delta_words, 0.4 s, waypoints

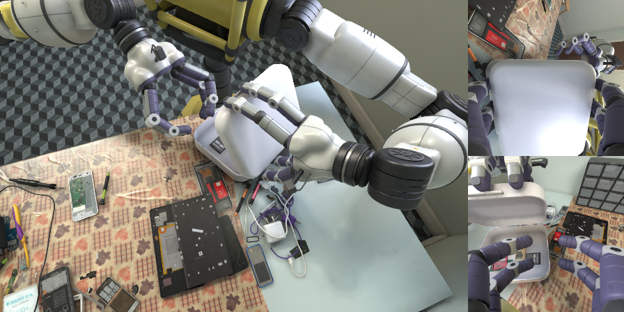R -85 569 358, 58 57 -59, -71 0 -70, 56, tips 29 -41 218, 29 40 219, -29 41 219, -29 -41 218. L 68 551 318, -69 49 53, -36 -87 35, 202, tips 29 122 230, 29 -129 226, -29 -130 226, -29 123 229. Camera 720, 3 91 42, 100 -3 0

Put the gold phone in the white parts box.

R left 91 up 17 near 15 cw 3 tipleft 1 open 1t500500499i500500500m500500500r500500500 L right 0 tipaway 0t500474508i500536512m500532511r500463510
